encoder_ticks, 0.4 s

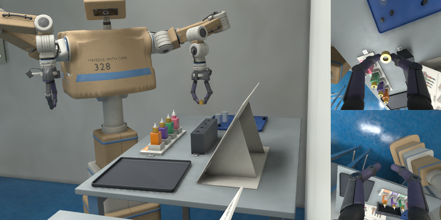R joints 140 54 -123 139 -75 25 14, 269 -325 1072, 0 0 -100, -92 40 0, 23, tips 0 -20 146, 0 20 146. L joints 124 57 -123 136 -75 8 12, 281 343 1001, 2 1 -100, 89 45 2, 19, tips 0 17 146, 0 -18 146. Torso joints 556. Base. Camera 1822 -567 1357, -88 41 -21, 43 90 -5
3645,2660,652,3630,1191,2332,2206,23,0,-20,146,0,20,146,3457,2699,650,3597,1194,2138,2185,19,0,17,146,0,-18,146,556,0,0,2048

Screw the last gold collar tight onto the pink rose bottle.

3645,2662,652,3631,1191,2331,2206,23,0,-20,146,0,20,146,3393,2430,761,3671,1276,2142,2827,4,0,2,139,0,4,137,556,0,0,2048
